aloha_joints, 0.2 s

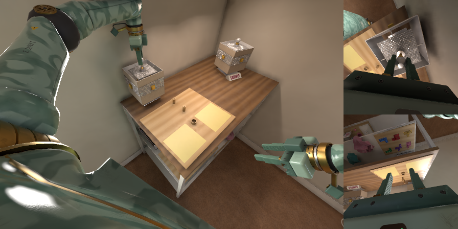R joints 31 39 -25 123 102 -107 13, 424 -145 167, 18 55 -81, -94 33 1, 46. L joints 110 47 -110 50 138 -108 159, 573 475 258, -1 1 -100, 84 55 0, 26. Torso joints 360. Base. Camera 125 38 571, 55 32 -77, 50 -87 0
[1.918, 0.820, -1.920, 0.875, 2.401, -1.893, 2.781, 0.24, 0.549, 0.674, -0.435, 2.145, 1.787, -1.866, 0.225, 0.42, 0.360, 0.000, 0.000, 0.000]

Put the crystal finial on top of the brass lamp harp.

[1.910, 0.825, -1.918, 0.885, 2.392, -1.880, 2.780, 0.00, 0.549, 0.674, -0.435, 2.145, 1.787, -1.866, 0.225, 0.42, 0.360, 0.000, 0.000, 0.000]
